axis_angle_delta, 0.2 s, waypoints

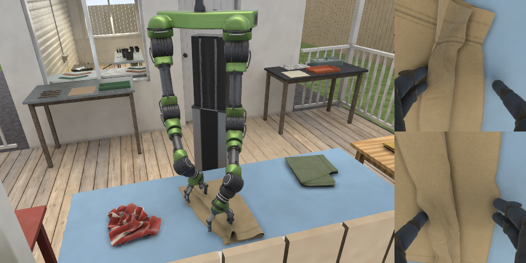R 382 109 828, 0 0 -100, 81 -59 0, 95, tips 0 -57 146, 12 55 147, -12 55 147. L 530 303 828, 0 0 -100, 80 -59 1, 95, tips 0 57 145, 12 -56 147, -12 -56 147. Base. Camera 1485 671 1857, -80 -39 -45, -42 91 -4

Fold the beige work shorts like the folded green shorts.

right position: 1.2 -0.9 0.0; rotation: -0.79 -0.60 -0.10 0.1; thumb: 0.0 0.1 0.0; index: 0.0 0.0 0.0; middle: 0.0 0.0 0.0
left position: 1.2 -0.9 0.0; rotation: -0.74 -0.59 0.33 0.1; gripper: 9.5; thumb: 0.0 0.0 0.0; index: 0.0 0.1 0.0; middle: 0.0 0.1 0.0
base: 0.0 0.0 0.0
